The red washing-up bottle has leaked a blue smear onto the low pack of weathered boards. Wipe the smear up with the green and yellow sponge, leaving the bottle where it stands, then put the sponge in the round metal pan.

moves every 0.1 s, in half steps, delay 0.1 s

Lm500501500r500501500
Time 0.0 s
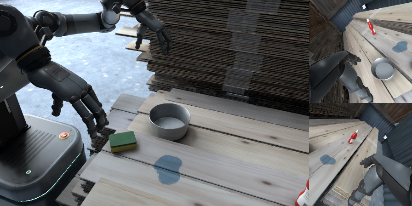C535 R459584359501600500594499466096t517487622i529606624m506607625r482607621e371591332 L497594476501600500406501533096t517513622i529394623m506393625r482393621e438596552

L496508489498504500500t500495502i499506501m500506500r501506500
L488520472495510503500t500489502i499511501m500511500r501511500
L480532453489518506500t500492502i500504501m500502500r501506500
L477538442486524509500t500496500i500501500m500501500r500501500
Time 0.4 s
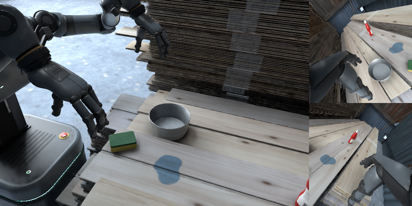C535 R459585359501600500594499466096t517487622i529606624m506607625r482607621e371591332 L495599470498600496409500540086t517504624i528403625m506401625r483402621e439599551

L474542438484528510500t500499500i500501500m500501500r500502500
L475540440482528510500t500489502i499509501m500506500
L478538443480530511500t500499500i500502500m500502500r500502500
L480536447481530508500t500497500i500501500m500501500r500501500
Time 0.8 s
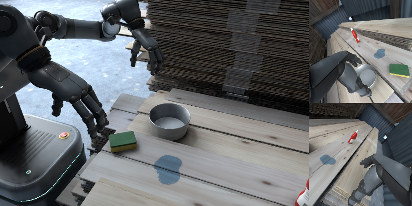C535 R459585359501600500594499466096t517487622i529606624m506607625r482607621e371591332 L490607458490598486418500557077t517499625i528406625m506403625r483403621e439606548

L481536449482528510500t500489500i500505500m500503500
L481536449482528510500t500501500i500501500m500501500
L481536449482530510500t500493500i500505500m500505500
L481536451482528510500t500509499i500496500m500499500
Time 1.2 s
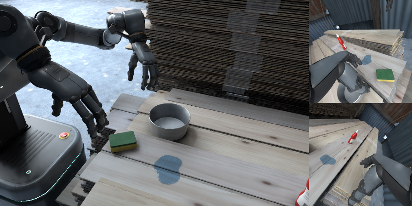C535 R459585359501600500594499466096t517487622i529606624m506607625r482607621e371591332 L485615446478595476433503574072t517495625i528409625m506405625r483404621e439614544

L481538449482528510500m500499500
L481538449482530510500i500496499
L481542449482530510500
L480548447481528508500
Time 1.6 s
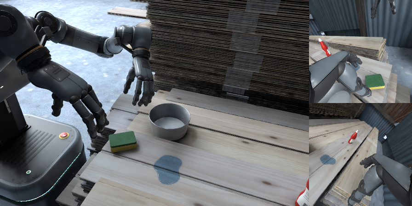C535 R459585359501600500594499466096t517487622i529606624m506607625r482607621e371591332 L481623434465589470451510587080t517502624i528406625m506404625r483404621e439622537

L480558447481528508500i500499500
L481566449484528510500
L486564462487520507500
L491554477491512504500
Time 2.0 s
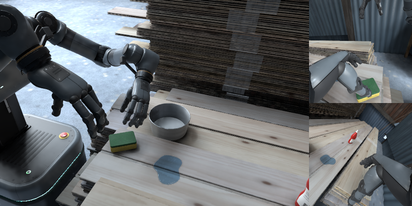C535 R459585359501600500594499466096t517487622i529606624m506607625r482607621e371591332 L476636423452582468470518593081t517502624i528405625m506404625r483404621e438629527

L496536491
hold
L500502500500500500500
hold
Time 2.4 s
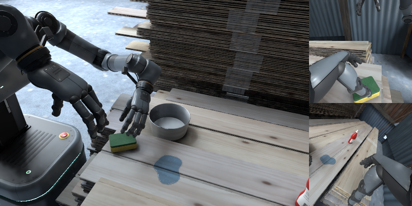C535 R459585359501600500594499466096t517487622i529606624m506607625r482607621e371591332 L475643421450580468473521594081t517502624i528405625m506404625r483404621e437632524

hold
L500512502
L503534503
L502552502
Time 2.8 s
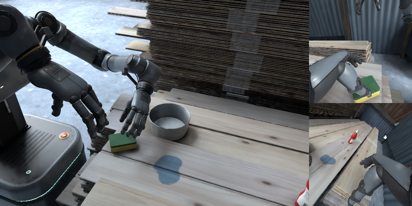C535 R459584359501600500594499466096t517487622i529606624m506607625r482607621e371591332 L475645421450580468473521594081t517502624i528405625m506404625r483404621e437632524

L502558502t500501500i500501500
L500552502t500496500i499506500m500506500r501506500
L500540500t500490500i499512500m500512500r501512500
L500524500i499512500m500512500r501512500
